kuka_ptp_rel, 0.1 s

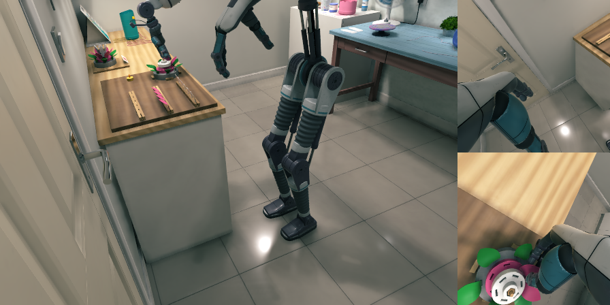R joints 84 86 -100 89 97 -81 97, 425 -636 904, -16 69 -71, -29 -72 -63, 16, tips 21 40 153, 34 76 154, 9 76 155. L joints 93 89 -79 139 78 -80 51, 419 350 1148, -30 0 -96, -96 0 30, 119, tips 22 14 152, 30 -130 154, 6 -130 154. Torso joints 554. Base. Camera 780 1089 1398, -30 -77 -56, -91 41 -7

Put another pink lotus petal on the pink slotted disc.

R: PTP_REL {A1 0.13, A2 0.10, A3 0.22, A4 -0.22, A5 0.02, A6 -0.39, A7 -0.27}
R: GRIP(15.9)
